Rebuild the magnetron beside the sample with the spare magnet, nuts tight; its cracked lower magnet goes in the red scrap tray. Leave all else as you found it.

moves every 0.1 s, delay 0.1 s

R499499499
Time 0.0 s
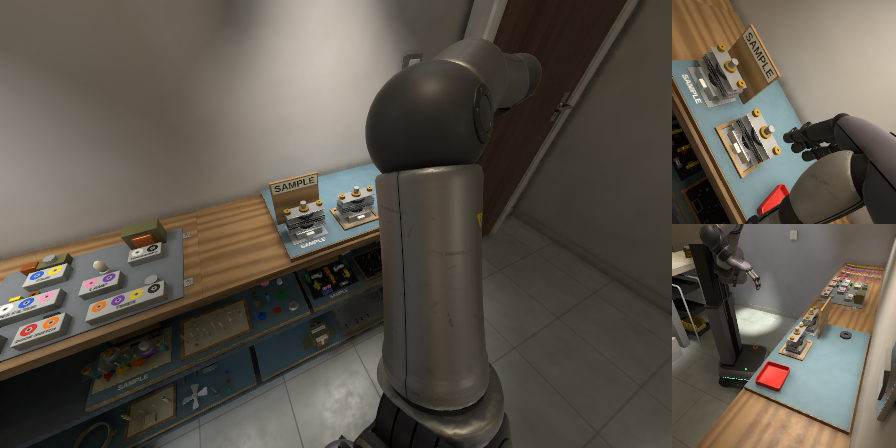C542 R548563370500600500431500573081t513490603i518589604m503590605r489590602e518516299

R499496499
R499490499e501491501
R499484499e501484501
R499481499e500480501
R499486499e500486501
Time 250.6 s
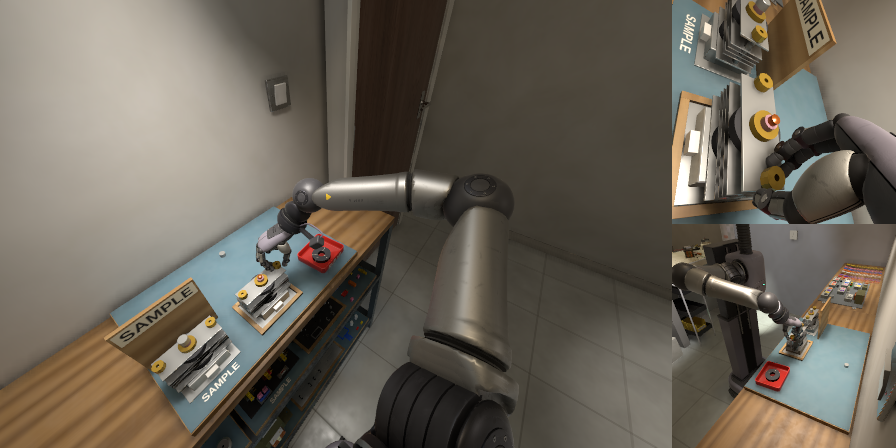C542 R466613344502600500405502470020t512522605i520554605m505555606r492537547e553552323

R498499499500432502500m500504499r500499504
R498499498500432501500t501500500m500501500r500499505
R498499498499432501500r500499504
R499499498499432500500r500499504
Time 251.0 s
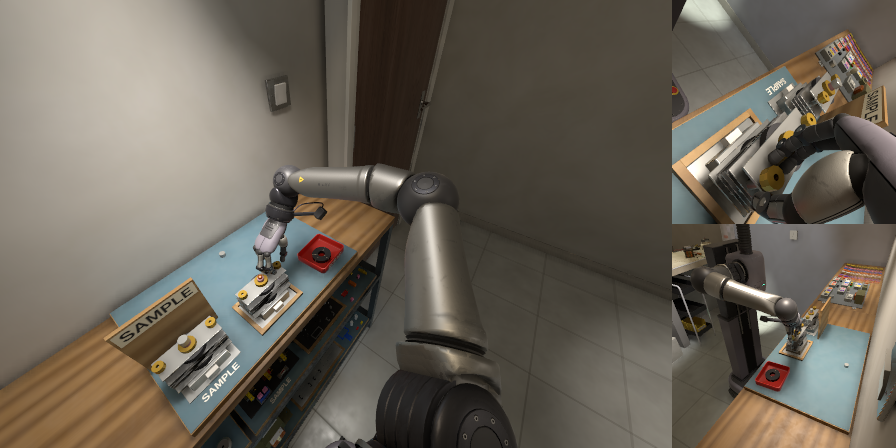C542 R466613344500600500465501406026t512520605i520558605m505559605r492535553e532555329

R499499499500432500500
R500499499500432500500
R500499498500432500500
R500499498500432499500e468492491
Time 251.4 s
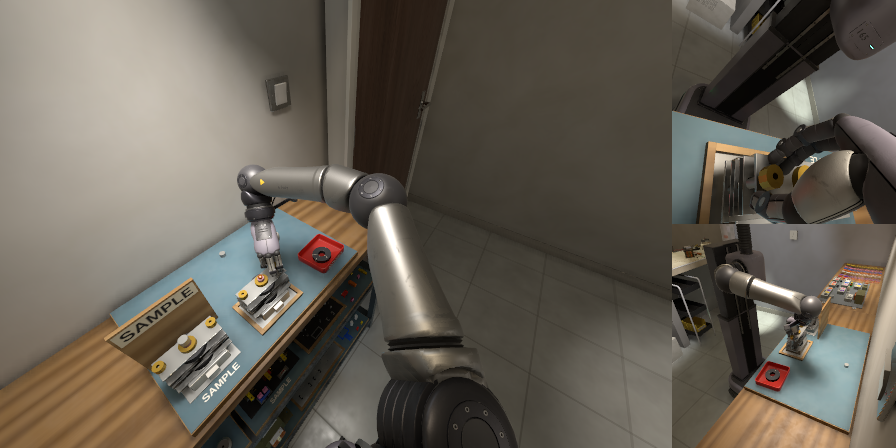C542 R466614344500600500545500410026t513520605i520558605m505559605r492534555e515556328

R499499498500432500500e473478486
R499498498500432500500e478467482
R500498498500432500500
R501498498500432499500
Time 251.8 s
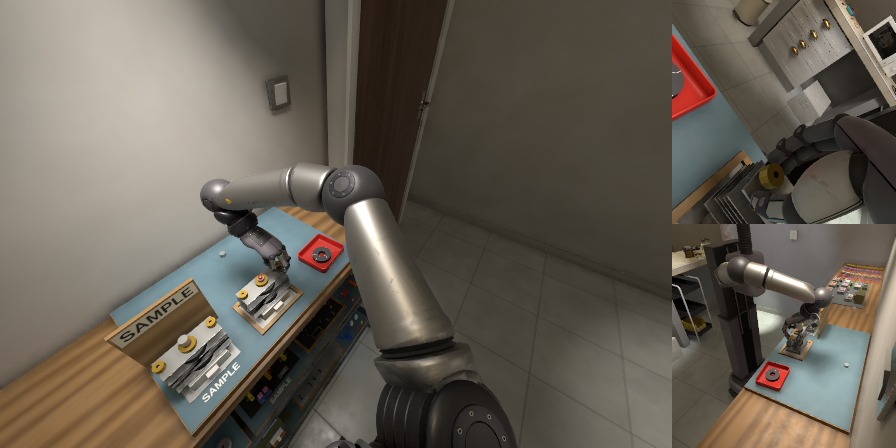C542 R465614344500600500592500462026t513520605i520558605m505559605r492534555e508550324

R501499499500432499500
R501500499500432500500
R500499498499433500500
R500499498500433500500
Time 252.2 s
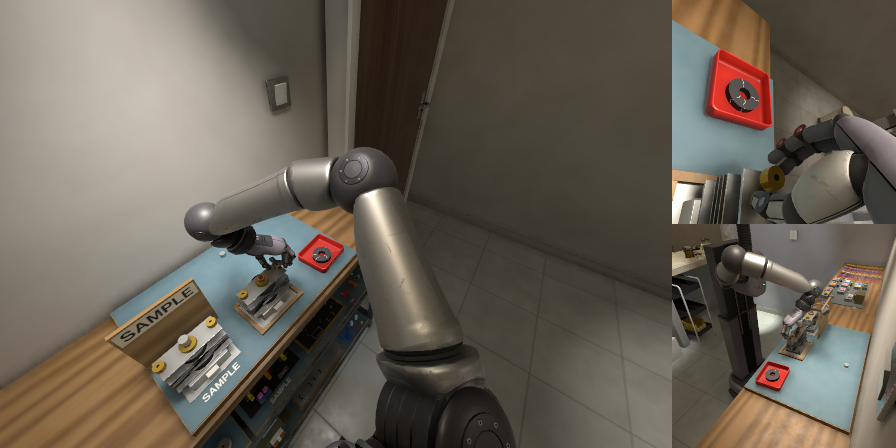C542 R466614344500600500586500551026t513520605i520558605m505559605r492534555e514541322

R500499498500433500500
R500499498500432500500
R501499498500432500500
R500499498500432500500
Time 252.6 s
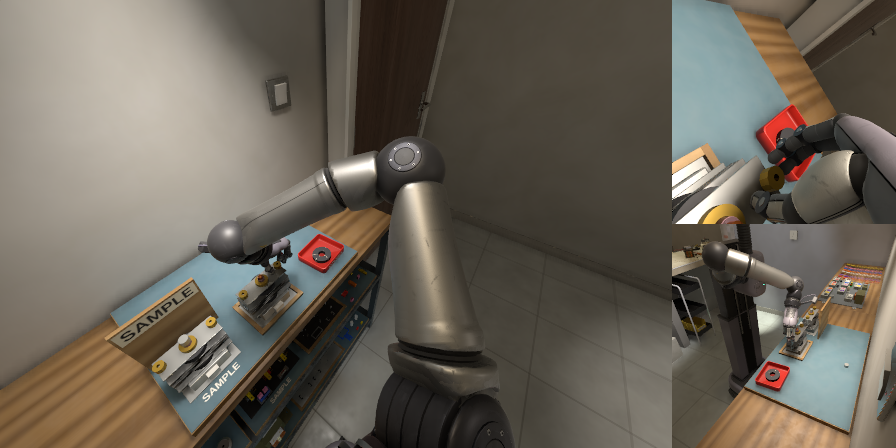C542 R466614344500600500522500598026t513520605i520558605m505559605r492534555e530539322

R500499498500432500500
R500499498500435500500t500505500i500495500m500495500
R500499499500439500500
R500500499501451500500t500505500i500495500m500495500
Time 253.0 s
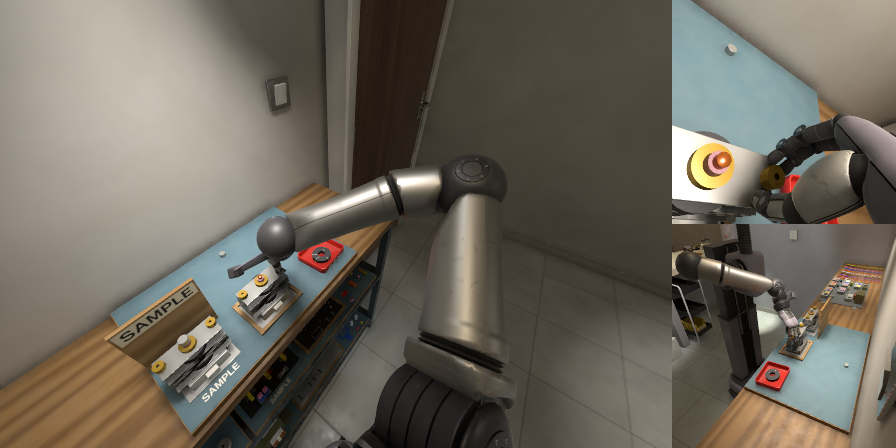C542 R466613344500600499454501589022t513522605i520556605m505556605r492534555e546544322

R499499500501468501500i500498500
R499500499501493500500t500503499i499498499m500498499
R499499498500521500500t500507498i499496499m500496498r500500498
R499500498500544499500t500508497i499496498
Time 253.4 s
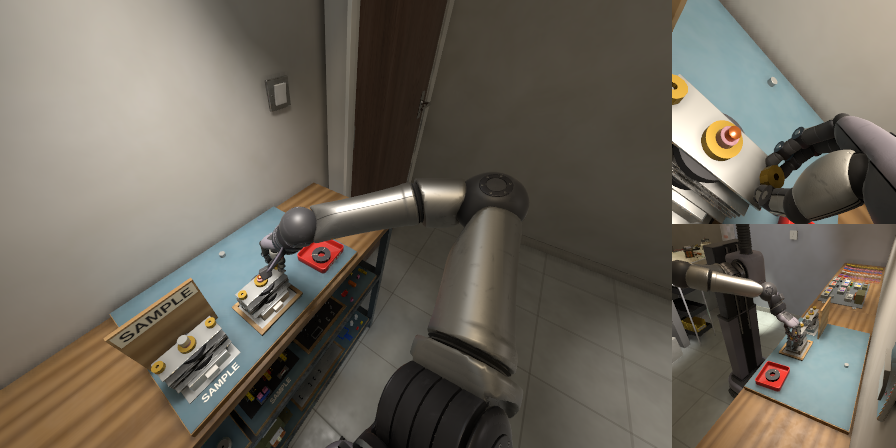C542 R466614344500600500432500573015t513527604i520554605m505554605r492534555e554549321

R499499499500559500500i499495499m500496498r500500498e452472504
R499499499501566500500t502507498m500495498r500500498
R499499499501568500500t502508498i499495499m500494498r500500498
R499499499501568500500t502509497i499494498r500500498
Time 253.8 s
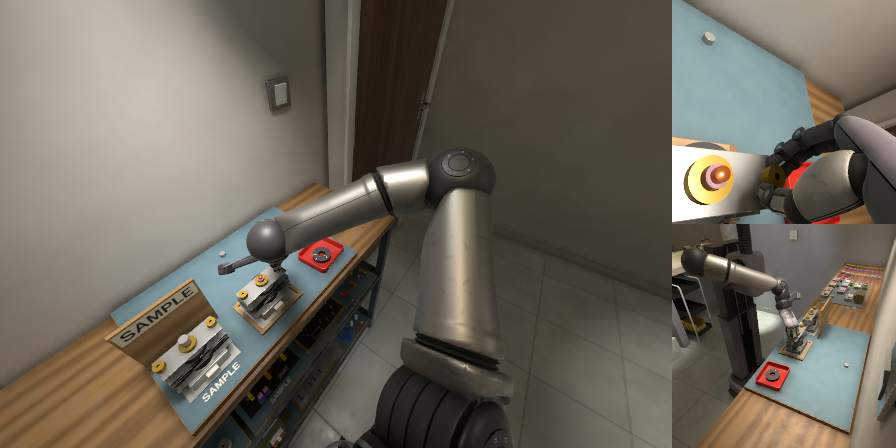C542 R466614344500600499489501599013t513528603i520553605m505553605r492534552e542542322

R499499499501568500500r500500498
R499498499501569500500t501511497i499493498m499493498r500500498
R500498499501569499500r500500498
R499498499501568499500m499494498r500501498
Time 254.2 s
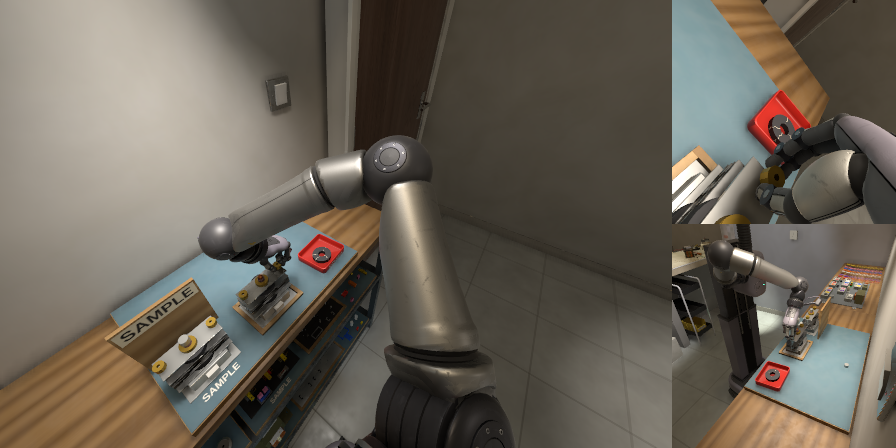C542 R466614344500600500566500575012t513527604i520552605m505552605r492534550e521538321

R500499498500568500500
R500499498500568500500t502512496r500501498
R500499498500568500500
R500499498501568500500
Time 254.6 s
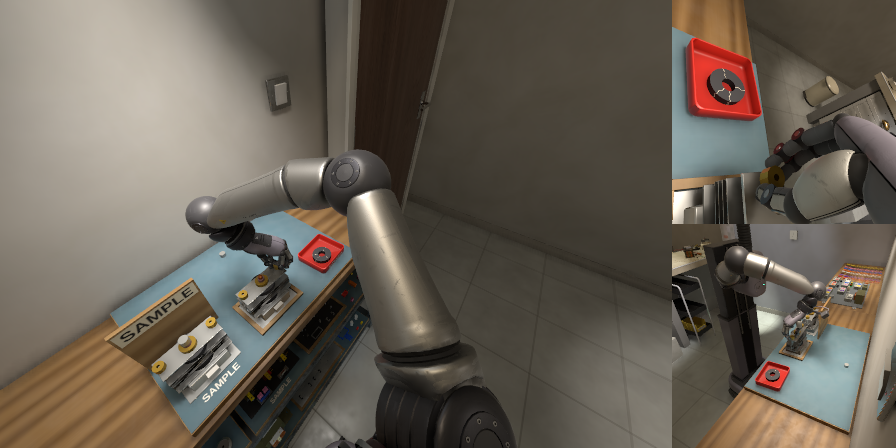C542 R466614344500600500600500492012t513527604i520552605m505551605r492535548e507544322

R500498498501568500500
R500498498501568500500
R500498499500568500500
R500499498500568500500
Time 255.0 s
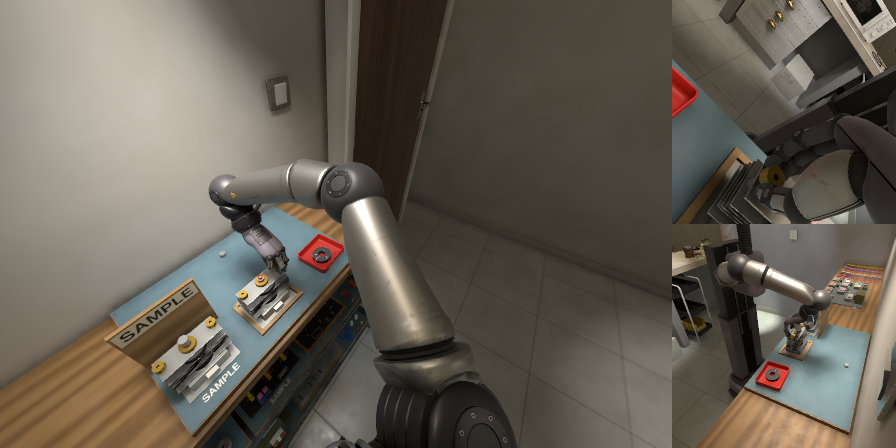C542 R466614344500600501570500429012t513527604i520552605m505551605r492535547e507548323

R500499498500568500500e543511512
R500499498500569500500e557517513
R500498498500569500500
R500498498500569500500
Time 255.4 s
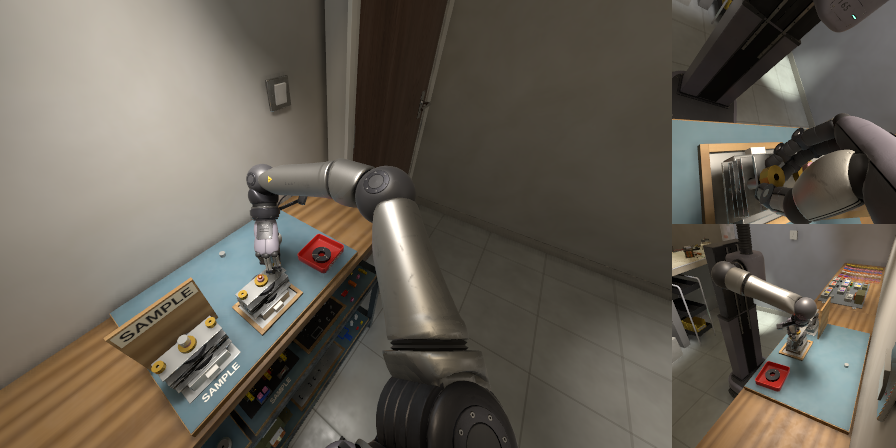C542 R466614344500600501485501401012t513527604i520552605m505551605r492535547e526553328

R500498498500568500500e563501494
R500498498500568500500
R500499498500569501500
R500499498500566501500
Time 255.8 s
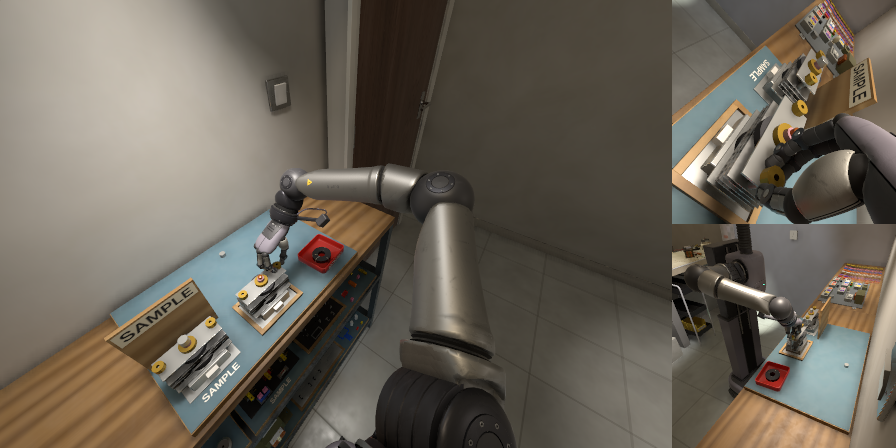C542 R466614344501600501424502436012t513527604i520552605m504551605r492535547e542553327

R499499498500562501500e530480480
R499498498499549501500t501506498i500497499m500497499
R499498498500532501500t501500500i500501500m500499500
R499498499500517501500t500499500i500502500m500501500
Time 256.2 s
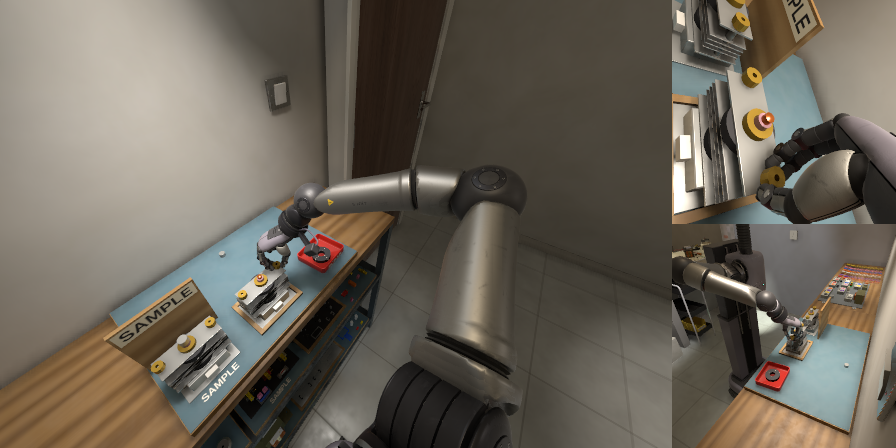C542 R466613344500600500400500503013t512527604i520552605m504552605r492535547e554545319

Rt501498500i500503500m500503500
Rt501497500i500504500m500504500
Rt501497500i500504500
Rm500503500
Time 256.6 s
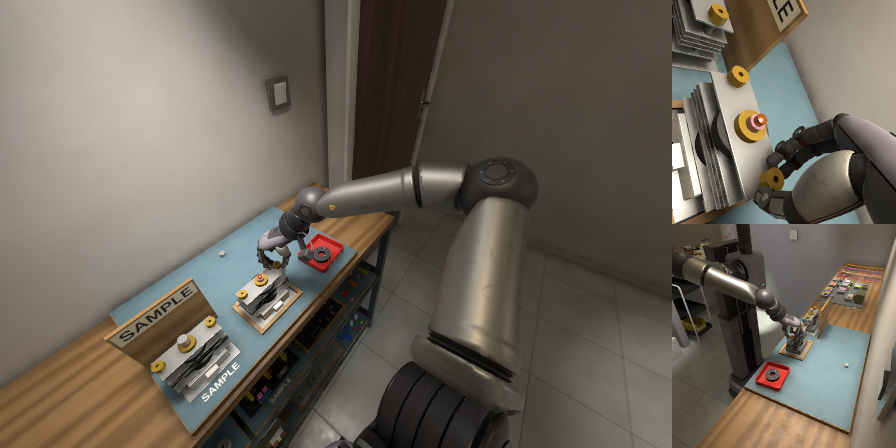C542 R466613344500600500400500509019t512524604i520555605m504555605r492535547e554544318

Rt500498500i500502500r500499504
R500500499500490499500r500498505
R500500499500473499500i500501500m501501500r500499506
R500500500500455499500t500499500r500499505
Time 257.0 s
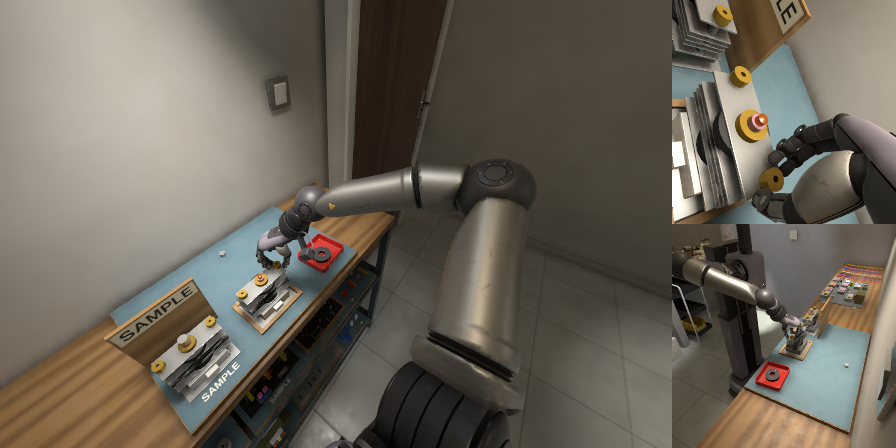C542 R466613344501600500400501497024t512522604i520557605m505557605r492534552e554547320

R500500501499441500500
R499499500499434501500r500500502
R498499499499431501500
R497499498499431501500
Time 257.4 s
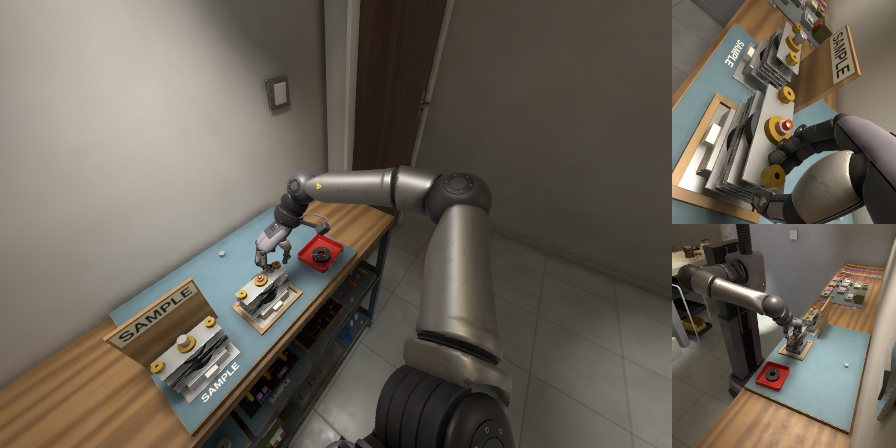C542 R466613344501600500421501439024t512521604i520558605m505558605r492534555e547553325

R498499498500431501500
R499499498500431501500
R499499498500431500500
R500499498500432500500
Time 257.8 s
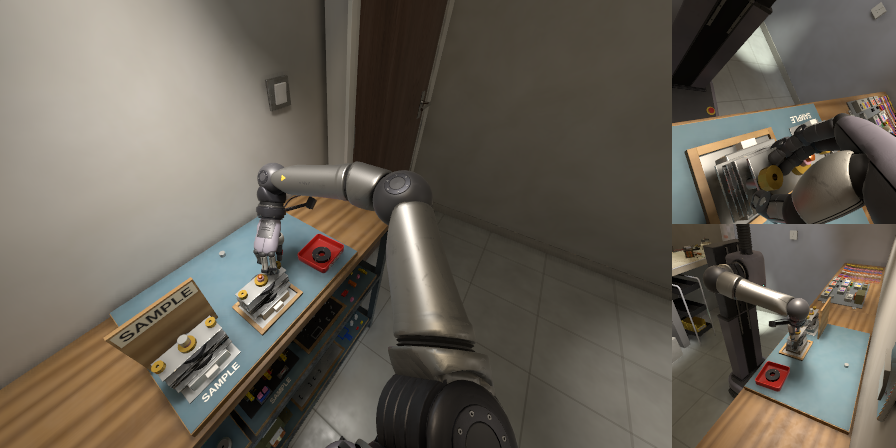C542 R466613344500600501492501400025t512521604i520558605m505558605r492534555e527554329

R499499498500432499500
R500499499500432499500
R499499498500431499500e472483488
R500499498500431500500e478470484
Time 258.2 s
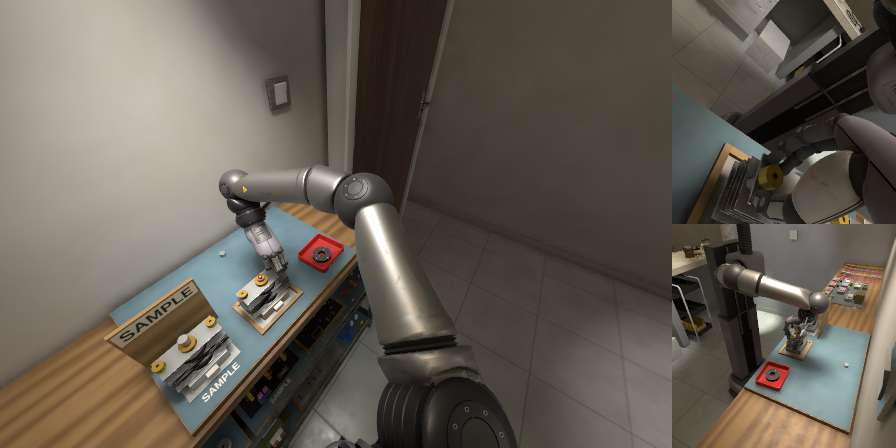C542 R466614344500600500575500434025t512521604i520558605m505558605r492534555e510553326

R500498498500432500500e487463481
R501498498500432500500
R501498498499432499500
R501499499499432499500
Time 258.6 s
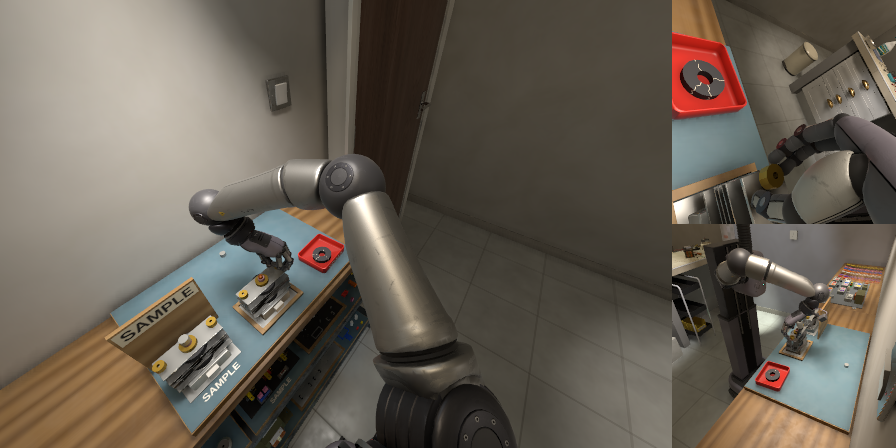C542 R466613344500600500600500500025t512521604i520558605m505558605r492534555e507544322

R500499499500432500500
R500499498500432500500
R500499498500432500500
R500499498500432500500
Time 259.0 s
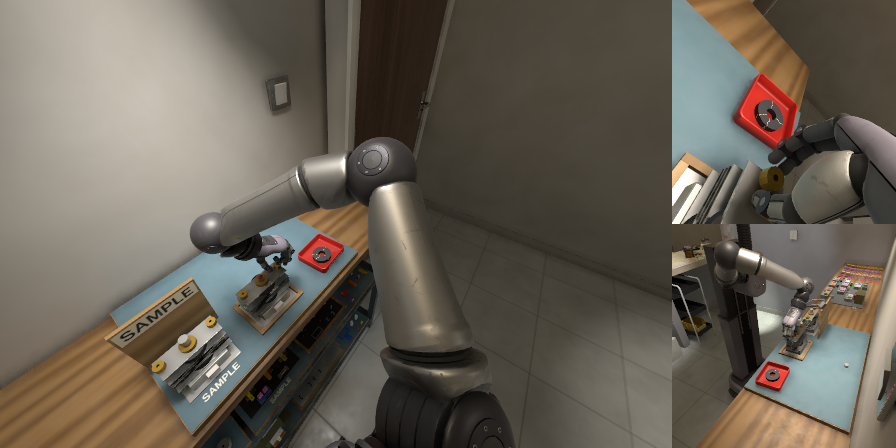C542 R466613344500600500560500580025t512521604i520558605m505558605r492534555e520537321

R500499498500432500500
R500499498500431500500
R500499498500431500500
R500499498500434500500t500504501i500496501m500495500
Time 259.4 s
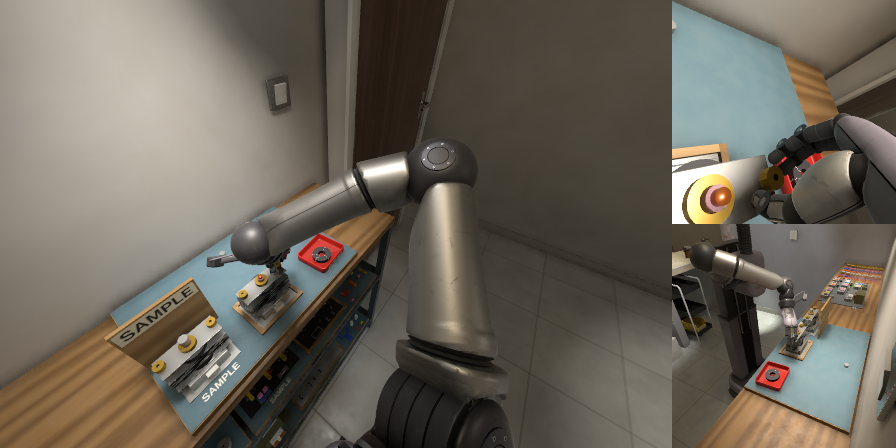C542 R466613344500600499492501600025t512521604i520558605m505558605r492534555e535538321

R500500499500439500500i500496501
R500500499501451500500i500495500m500495500
R499499500501468501500t500501499i500498499m500499499
R499499499500493500500t500504499i500496499m500498499r500500499
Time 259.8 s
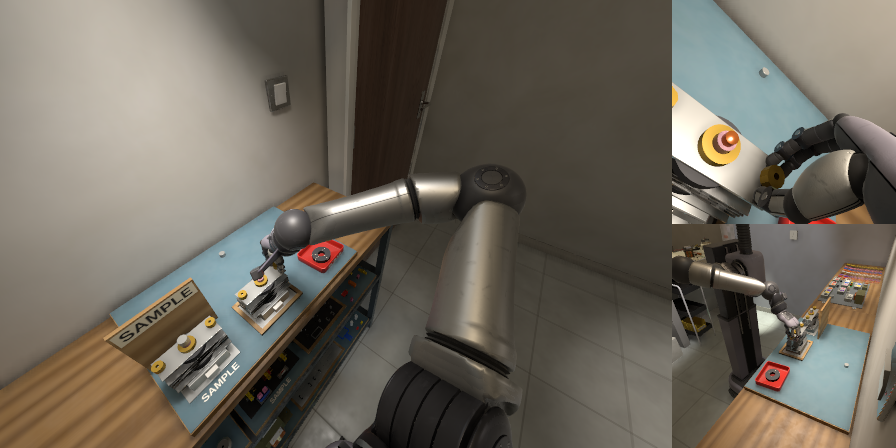C542 R466613344500600500431500572017t513525605i520554606m505554606r492534555e553547320

R499499498500520500500t501509497i499495498m500496498r500500498e488492502
R499499498500543499500t501513496i499493498m500494498
R499499499501558500500m499493497r500500498
R499499499501566500500i499492498m499492497r500500498
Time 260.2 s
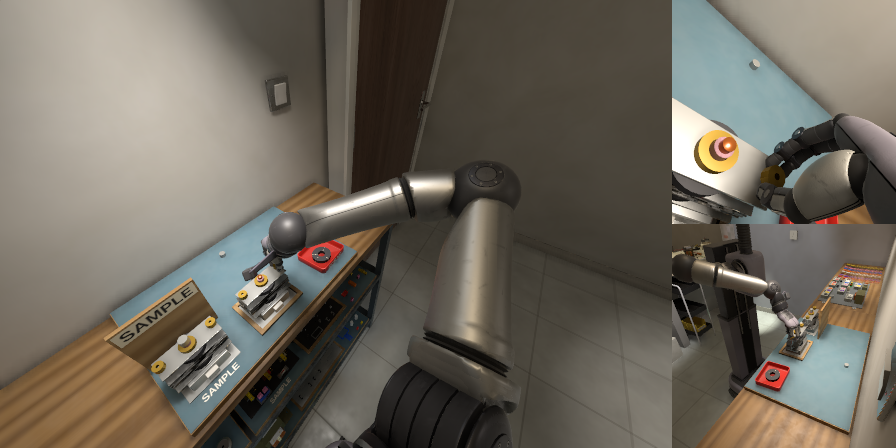C542 R466614344501600499451501587013t512528603i520553605m506554605r492534554e551546321

R499499499501569500500t502510497r500500498
R499499499501569500500i499493498r500500498
R499499499501569500500m500494498r500500498
R499499499501568500500e447504499
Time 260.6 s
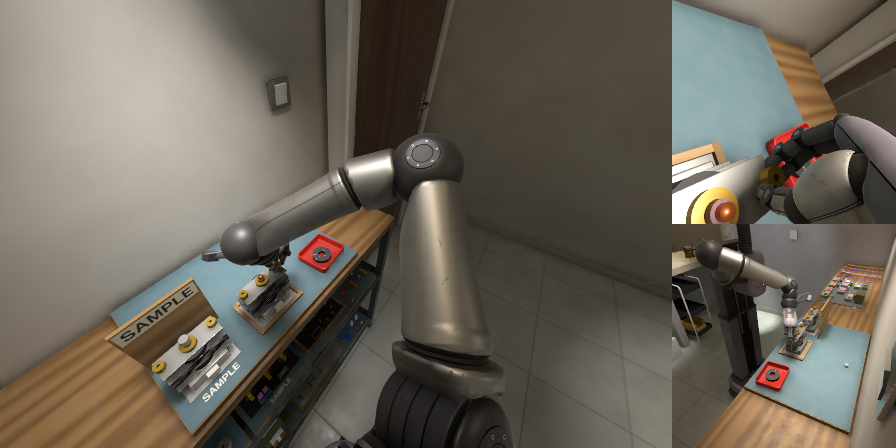C542 R466614344500600499540501592012t512528604i520551605m505552605r492534551e525536321

R499499499501568500500t502511496r500500498
R500499499501568499500
R500498499500568499500
R500498499500568500500m500495498r500501498
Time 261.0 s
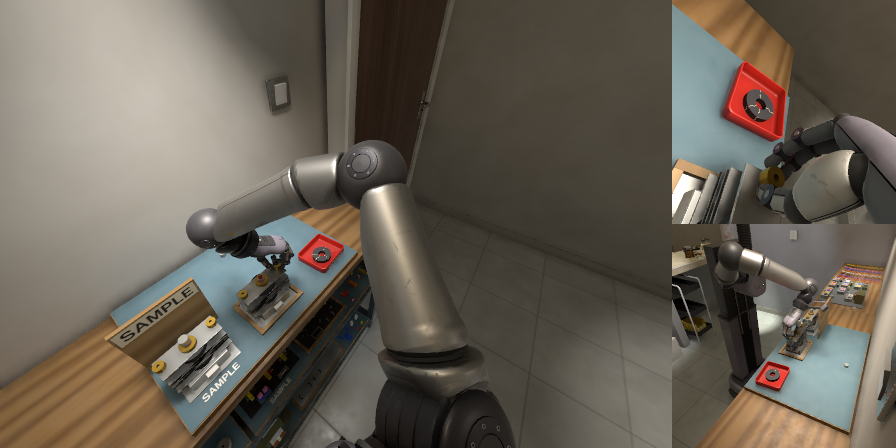C542 R466614344501600500594500533012t512527604i520551605m505552605r492534549e510541321

R500498499500568500500
R500498498501568500500
R500499498501568500500
R500498498501568500500r500501499
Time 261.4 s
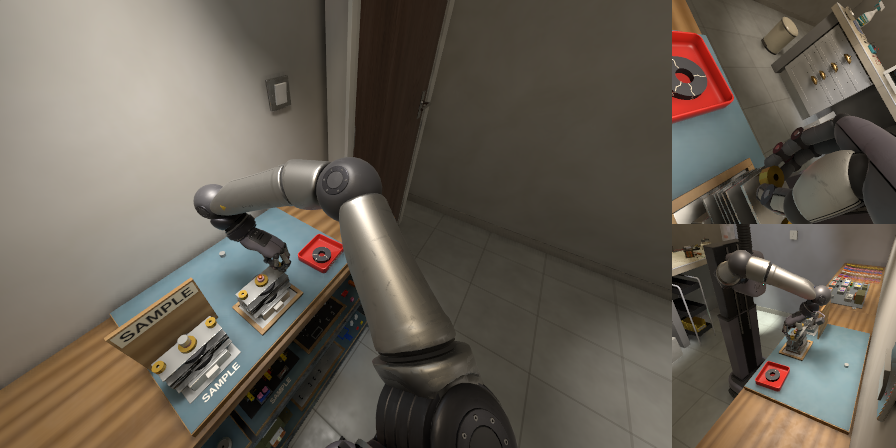C542 R466614344500600500593500463012t512527604i520551605m505552605r492535548e506546322

R500498499500568500500
R500498498500568500500
R500499498500569500500e542509512
R500499498500569500500e556514513
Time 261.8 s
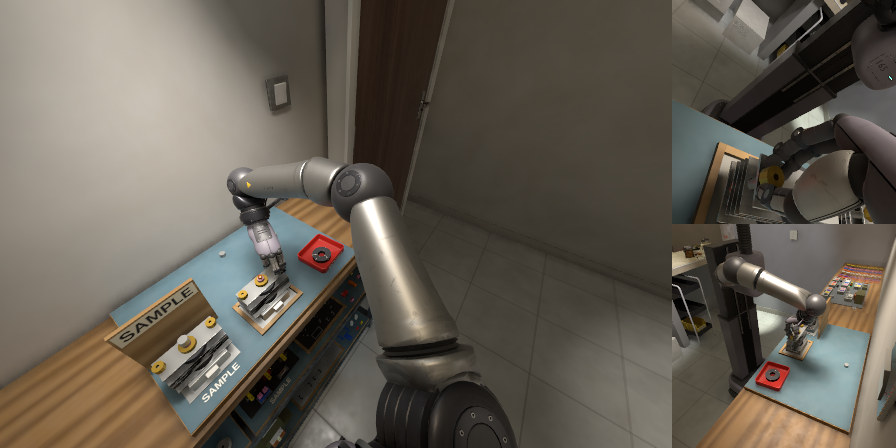C542 R466614344500600501526500403012t512527604i520551605m505552605r492536547e515550326

R500499498500569500500e566519510
R500498498500568500500
R500498498500568500500
R500498498500568500500e562502489
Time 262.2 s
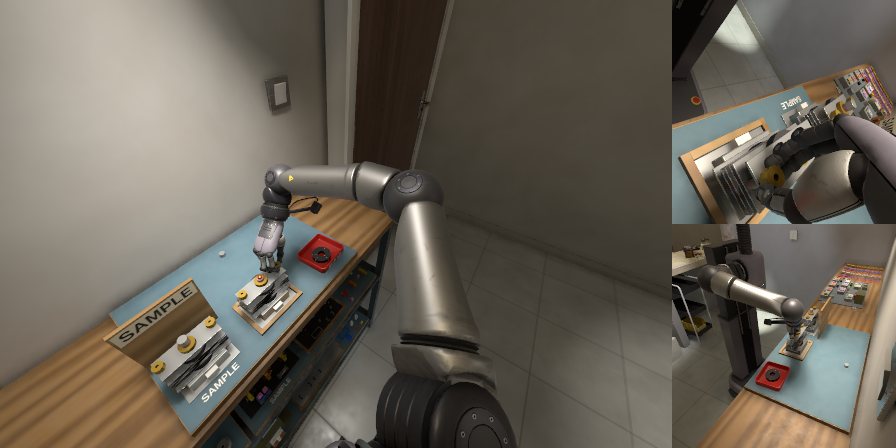C542 R466613344501600501456501410012t512527604i520551605m505551605r492536547e531554328

R500498498500569500500
R499498498500566501500
R499498498500562501500e533483481
R499498498500549502500t501506499i499497499m500497499
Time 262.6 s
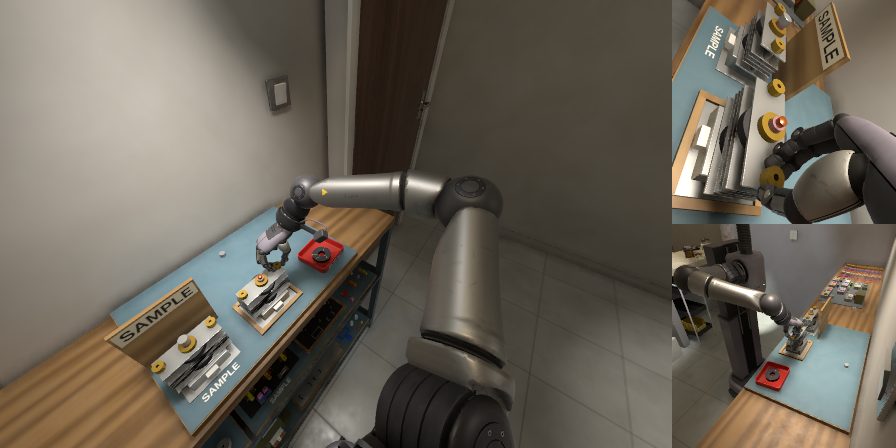C542 R466614344501600501402501479012t512527603i520551605m505552605r492536547e553552322

R499498498500532501500t501500500i500501500m500499500
R499498498499517501500t500499500i500502500m500502500
Rt501498500i500503500m500503500
R500499499t501497500i500504500m500504500
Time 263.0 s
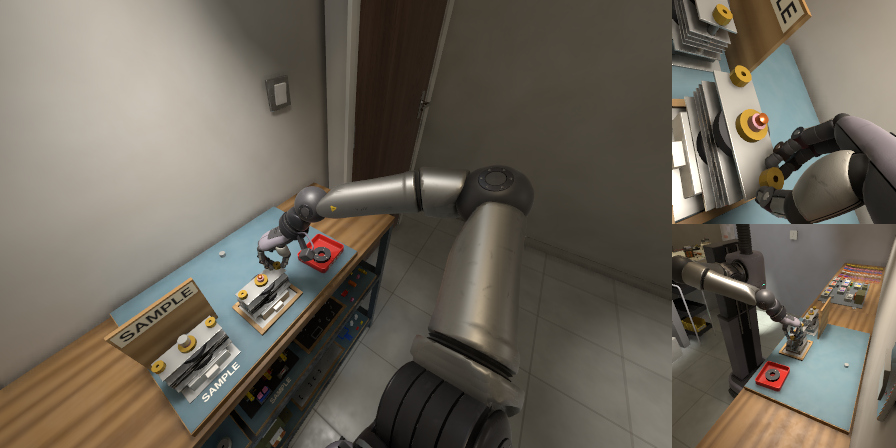C542 R466613344500600500400500508016t511525604i520553605m505554605r492536547e555547319

Rm500503500
Ri500503500r500500501
Rt500498500i500502500m500502500r500499504
R499500500501490500500i500502500
R499500500501473499500t500498500r500499505
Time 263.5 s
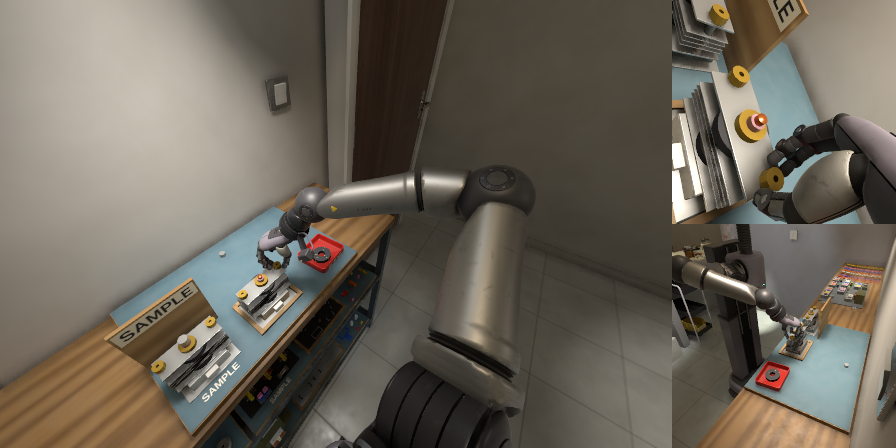C542 R466613344500600500400500508022t512523604i520557605m505557605r492535548e555547319

R499500500500455499500r500499505
R500500500499442500500
R499499499499434501500r500499503
R498499499499431501500
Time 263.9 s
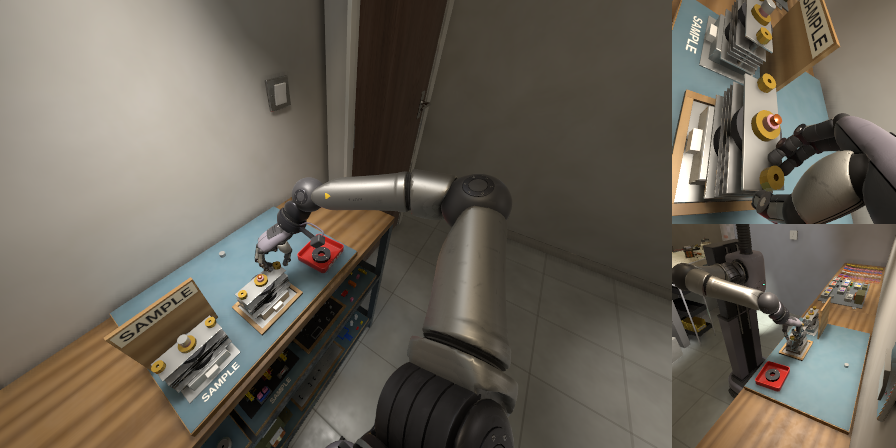C542 R466614344502600500406502466025t512521604i520558605m505558605r492534554e551553324

R497499498500431501500r500500501
R498499498500431501500
R499499498500431501500
R500499499499431500500
